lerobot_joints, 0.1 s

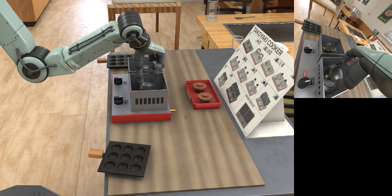R joints 32 22 98 32 -98 -49, 604 -193 165, 0 0 -100, 89 45 0, 67, tips 19 13 149, 31 99 150, 8 100 150, -13 48 80. Torso joints 705. Camera 95 -1100 719, 41 74 -53, 87 -49 0
{"j1.pos": 32.3, "j2.pos": 21.8, "j3.pos": 98.4, "j4.pos": 31.6, "j5.pos": -97.8, "j6.pos": -48.5, "grip.pos": 59, "thumb_x.pos": 19.1, "thumb_y.pos": 12.9, "thumb_z.pos": 148.7, "index_x.pos": 30.7, "index_y.pos": 99.4, "index_z.pos": 150.1, "middle_x.pos": 8.0, "middle_y.pos": 99.5, "middle_z.pos": 149.8, "ring_x.pos": -13.4, "ring_y.pos": 48.4, "ring_z.pos": 79.8, "t1.pos": 705.0}

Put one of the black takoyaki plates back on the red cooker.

{"j1.pos": 32.0, "j2.pos": 21.3, "j3.pos": 99.0, "j4.pos": 31.4, "j5.pos": -98.0, "j6.pos": -46.9, "grip.pos": 54, "thumb_x.pos": 19.1, "thumb_y.pos": 16.4, "thumb_z.pos": 148.7, "index_x.pos": 30.7, "index_y.pos": 95.9, "index_z.pos": 150.1, "middle_x.pos": 8.0, "middle_y.pos": 96.0, "middle_z.pos": 149.8, "ring_x.pos": -13.8, "ring_y.pos": 48.5, "ring_z.pos": 79.8, "t1.pos": 705.0}
